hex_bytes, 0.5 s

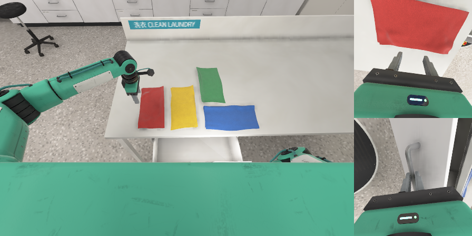R 104 788 113, 0 73 69, -2 -69 73, 12. L -203 603 474, 0 100 0, 3 0 -100, 58. Base. Head 0 60. Camera 1493, 0 87 50, 100 0 0

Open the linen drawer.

7FF78878F8478007FDFFF800800800800800800787800800800800800
